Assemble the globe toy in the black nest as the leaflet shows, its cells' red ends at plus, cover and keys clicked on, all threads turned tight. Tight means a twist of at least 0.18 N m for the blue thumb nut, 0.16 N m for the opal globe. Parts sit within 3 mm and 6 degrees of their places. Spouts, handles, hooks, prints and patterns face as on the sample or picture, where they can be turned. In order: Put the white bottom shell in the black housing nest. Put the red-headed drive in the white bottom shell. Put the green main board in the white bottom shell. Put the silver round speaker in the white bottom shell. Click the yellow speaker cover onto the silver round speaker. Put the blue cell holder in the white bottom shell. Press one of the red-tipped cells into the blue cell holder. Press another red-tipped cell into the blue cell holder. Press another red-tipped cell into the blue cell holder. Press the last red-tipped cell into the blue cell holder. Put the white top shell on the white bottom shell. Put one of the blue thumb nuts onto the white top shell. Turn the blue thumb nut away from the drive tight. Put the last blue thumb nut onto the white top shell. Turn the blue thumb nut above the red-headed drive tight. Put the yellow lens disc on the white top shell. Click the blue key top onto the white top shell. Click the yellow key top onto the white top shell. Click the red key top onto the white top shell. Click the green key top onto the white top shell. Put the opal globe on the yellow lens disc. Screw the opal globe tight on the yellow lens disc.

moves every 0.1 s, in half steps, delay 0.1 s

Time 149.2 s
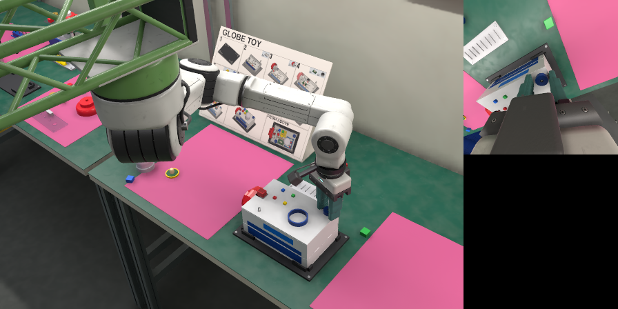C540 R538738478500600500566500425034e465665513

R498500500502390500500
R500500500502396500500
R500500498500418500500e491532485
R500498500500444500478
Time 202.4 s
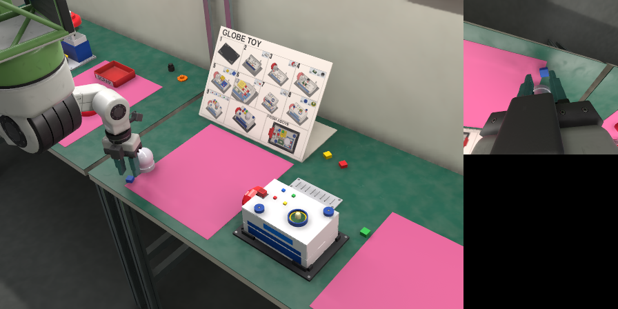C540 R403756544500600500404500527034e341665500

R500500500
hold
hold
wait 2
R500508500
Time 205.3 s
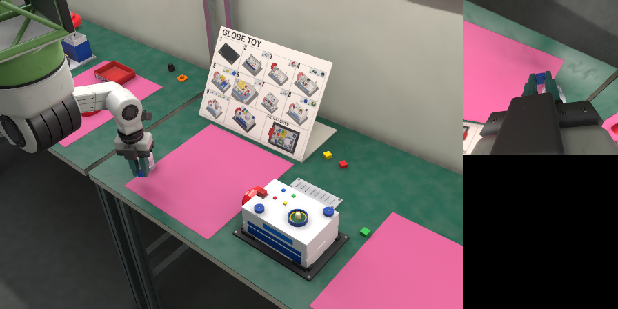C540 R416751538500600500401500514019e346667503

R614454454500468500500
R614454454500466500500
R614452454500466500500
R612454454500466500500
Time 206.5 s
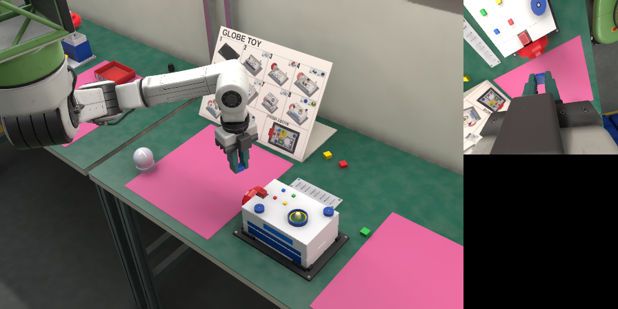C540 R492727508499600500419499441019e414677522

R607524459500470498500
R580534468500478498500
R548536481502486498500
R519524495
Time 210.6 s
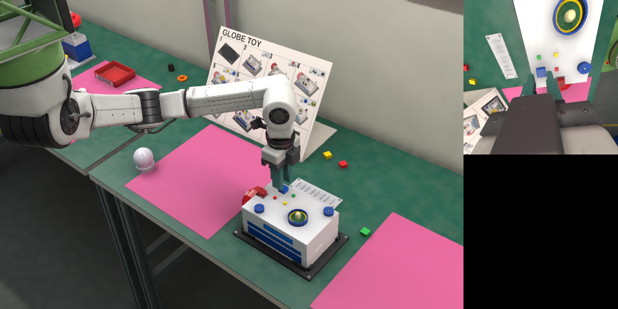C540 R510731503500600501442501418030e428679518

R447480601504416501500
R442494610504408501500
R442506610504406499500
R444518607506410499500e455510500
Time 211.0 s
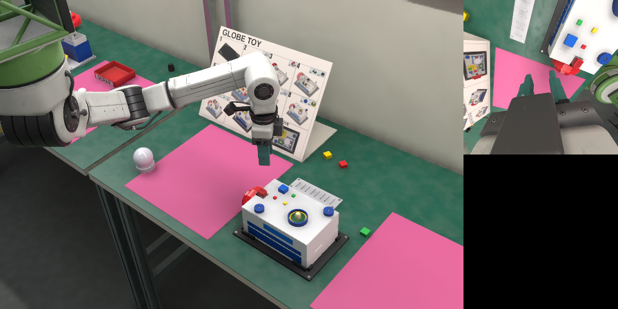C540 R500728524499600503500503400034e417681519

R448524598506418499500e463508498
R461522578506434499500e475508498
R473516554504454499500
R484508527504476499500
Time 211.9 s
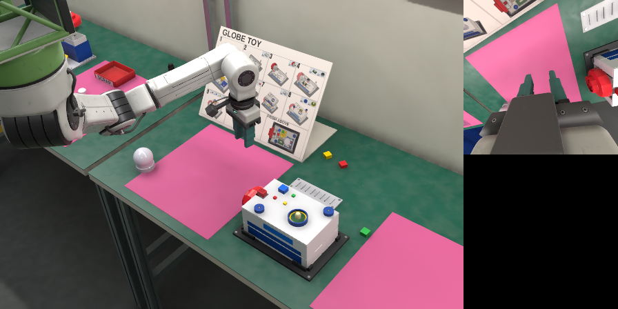C540 R489733545498600507557507418034e411683518

B505492500
B510483500
B515473500
B520465500
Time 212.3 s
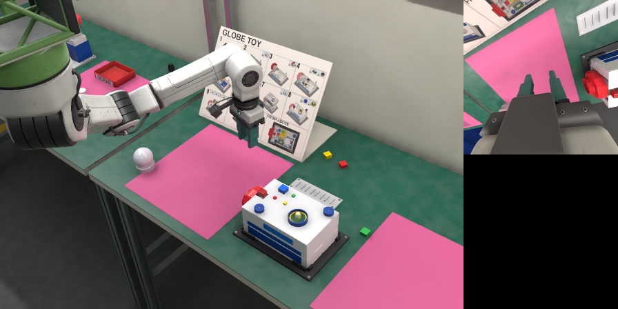C540 R493733544498600507557507418034e415683517

B524458500
B527453499
B530448499
B532444500
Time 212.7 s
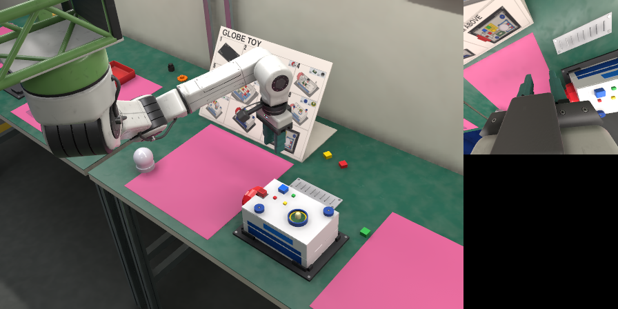C540 R512733536498600507557507418034e434683509

B533442500
B532443499
B532444499
B530447500
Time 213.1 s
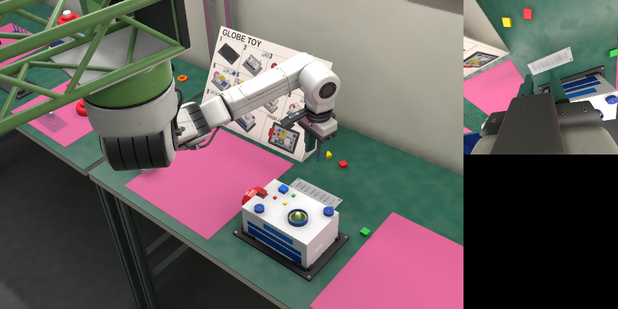C540 R542733524498600507557507418034e468683495

B528451500
B525457500
B521464500
B516472499
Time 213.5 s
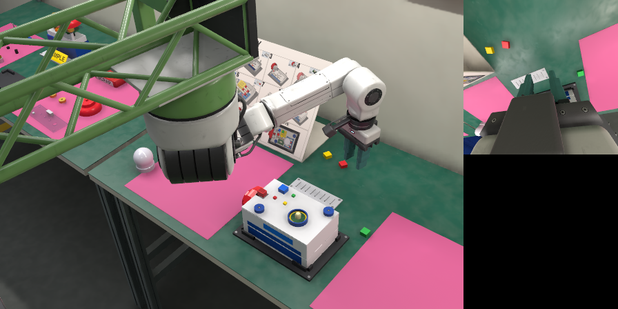C540 R562733516498600507557507418034e484683489

B511480499
B506489500
hold
hold
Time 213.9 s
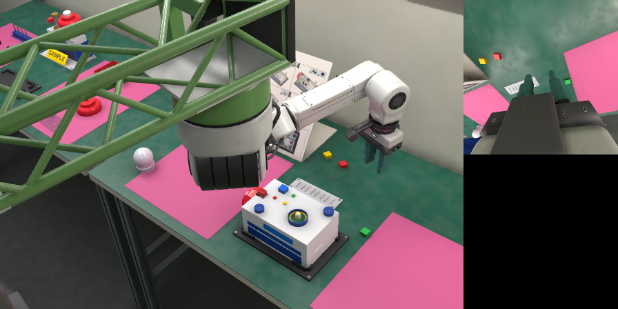C540 R573733511497600507557507418034e494683485

hold
hold
hold
hold
R491508518502484500500
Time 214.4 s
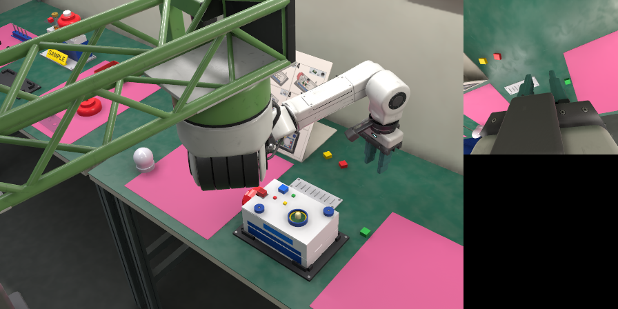C540 R572733512498600507557507418034e494683485

R479518540502466498500
R465528565504446497500
R458536583506432497500
R452542594507424495500
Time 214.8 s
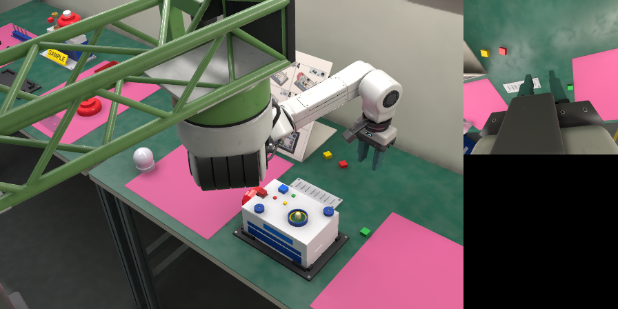C540 R567737521497600508577507437034e493685484

R450544598507422495500
R448544598507420493500e505490507
R450542598509420492500
R452542596509422492500
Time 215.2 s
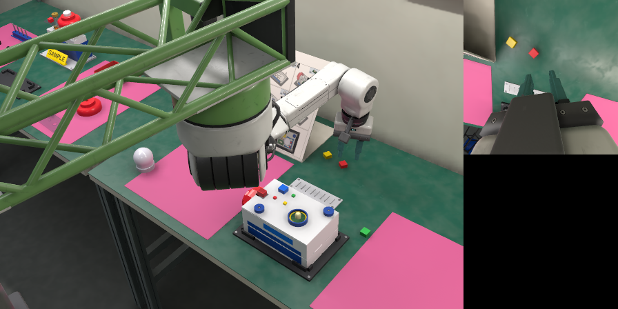C540 R557747542496599510599505489034e494683485

R456540587509430494500
R469536564507448495500
R482532538506468497500
R493520517504486497500
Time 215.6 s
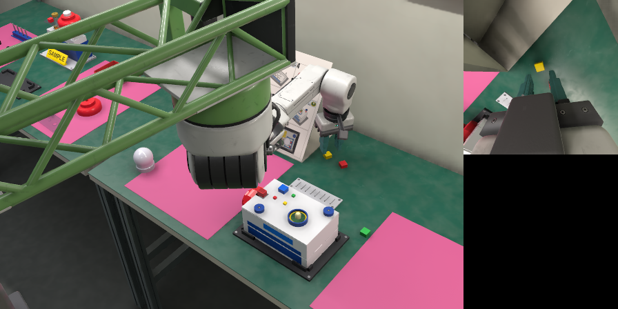C540 R549755557495599512594501533034e501678487

R499506506502496500500
hold
hold
R500500500
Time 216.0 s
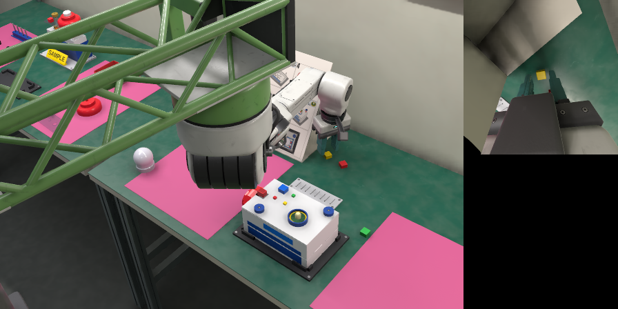C540 R548757559495599513593500537034e502678487

hold
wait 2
R500506498
R500516498500498500500
R500524498
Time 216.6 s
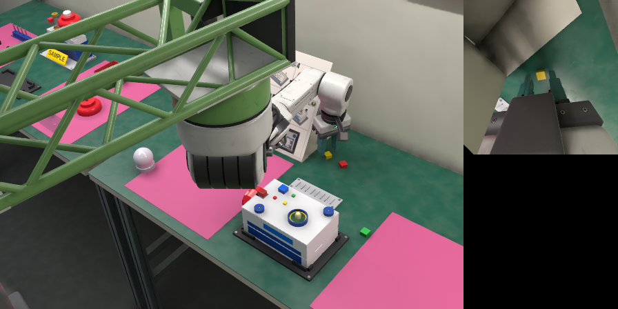C540 R548758559495599513593500537034e502678487

R500526500
R500516500
R500506500
hold
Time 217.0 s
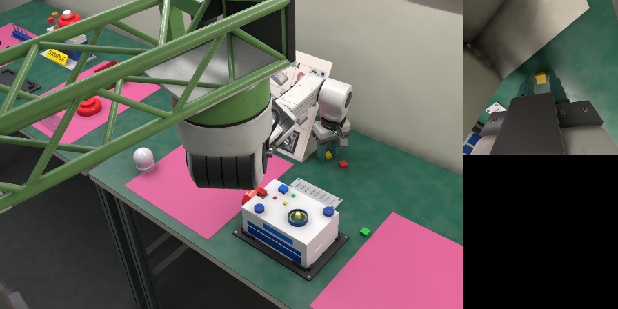C540 R548762559495599513593500538034e505677487

R500500498500500500474
hold
hold
R500498500
hold
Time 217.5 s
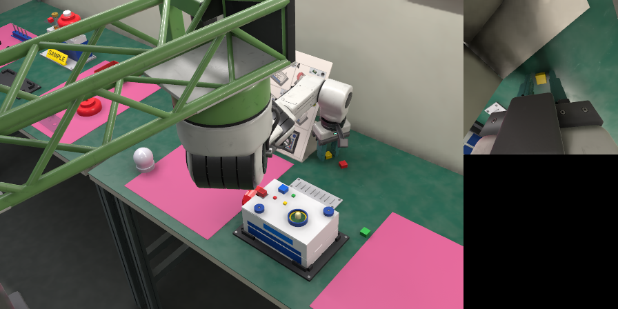C540 R548762559495599513593500538034e505678487

hold
hold
hold
hold
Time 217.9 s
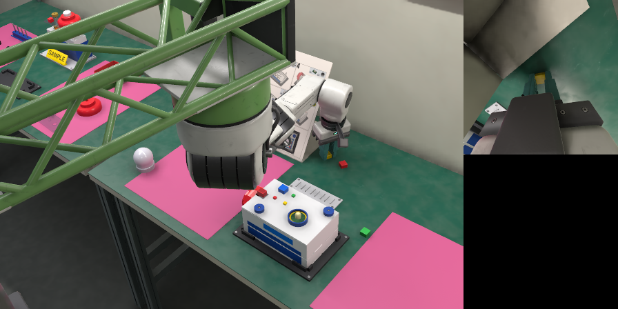C540 R548762559495599513593500538019e505678487

hold
R497482494
R494462487500498500500
R482450469500494498500e428526494
R473448450498490500500e413522493
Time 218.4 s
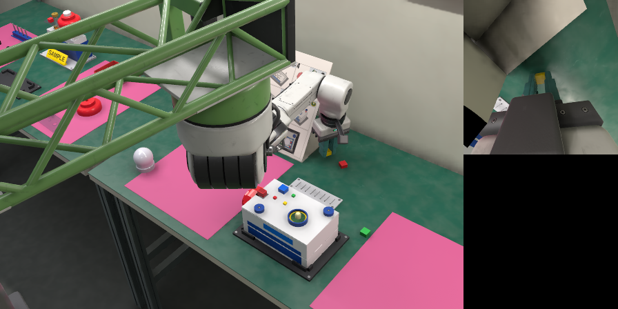C540 R547756556495599514592499539019e496681486

R466444431498488500500e406524486
R461436416498486500500e406528476
R455426406498482500500e411530469
R450420401496482501500e423530465
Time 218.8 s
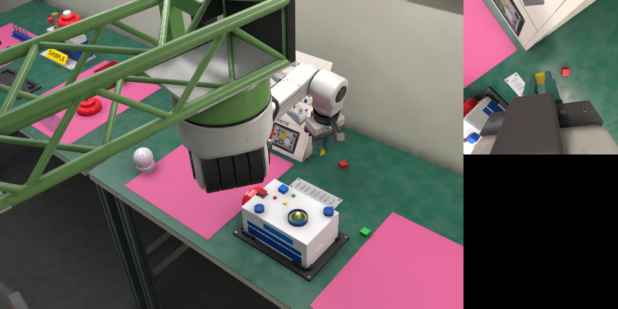C540 R539742539494599513588499548019e477687481

R450420399496480501500e429520466
R447432396498480500500e421498477
R444450390498480500500e408476486
R440472381498478500500e402468485
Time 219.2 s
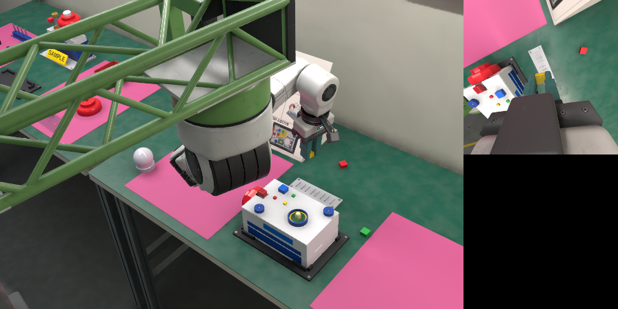C540 R528728518493599512580499560019e459688476

R438492377498476500500e404462482
R440512379498478502500e409458481
R444526392496480501500e422452485
R460536422496484501500e447466487
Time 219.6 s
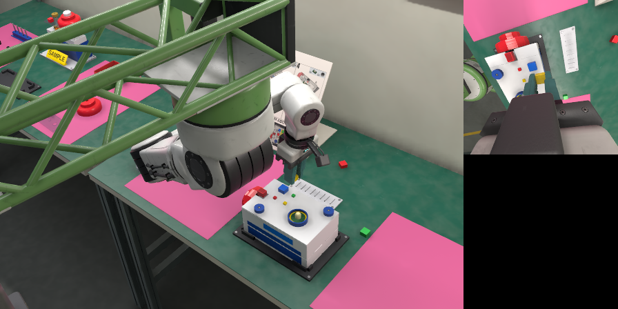C540 R516730494490599511570499571019e441680472

R476536454e471492485
R490524479498496500500e490504490
hold
hold
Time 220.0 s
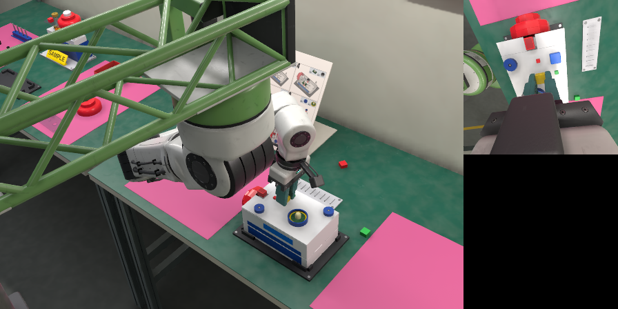C540 R513735487490599509567500574019e437679470

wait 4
R502502500
R502506500
R500512500
R500516500502500500500
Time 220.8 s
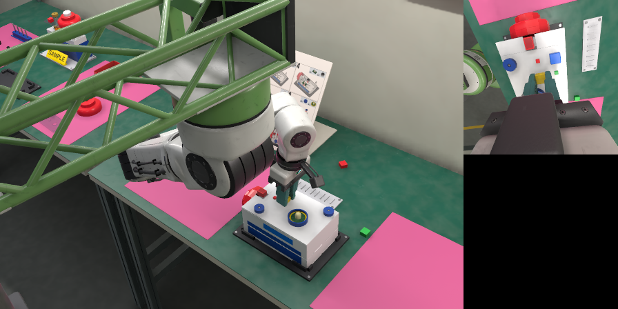C540 R513736487490599509567500574019e437680469

R500512500
hold
hold
R500512500
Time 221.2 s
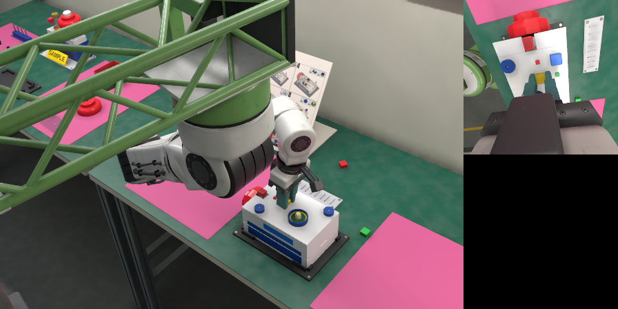C540 R513737487490599510567500574019e437680469

R500522500
R500522500
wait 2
R500512500
R500504500498500500510
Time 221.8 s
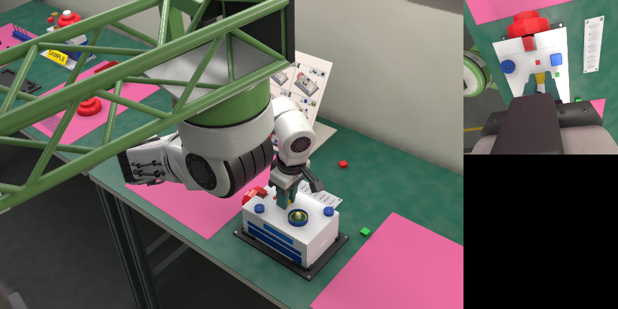C540 R513738487490599510567499574019e437680469

R500502500498500500505
hold
hold
R500500500
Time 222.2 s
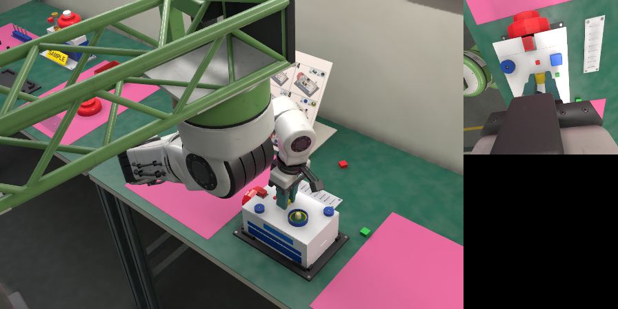C540 R513738487490599509567500574024e437681469

hold
hold
hold
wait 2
R500482502e497488509
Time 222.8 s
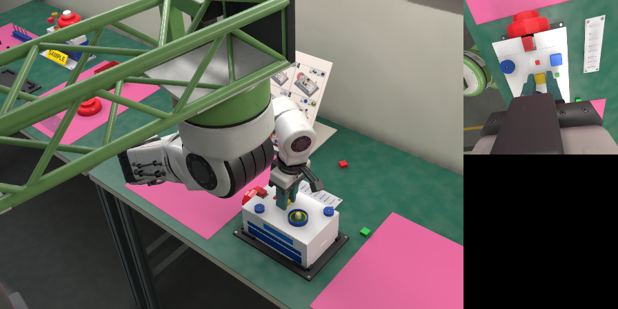C540 R513738488490599509567500574024e437681469

R505462507500502500510e500470524
R524454530498508498500e518460544
R545456557496516499500
R564468584495522497500
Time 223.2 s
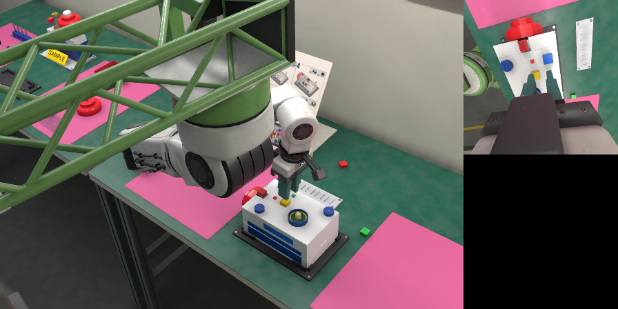C540 R516731492490599509570501572024e439676474

R575482601493526497500
R580500606493528497500e581474557
R580516606495528495500e586476550
R574536599495526495500e585490536
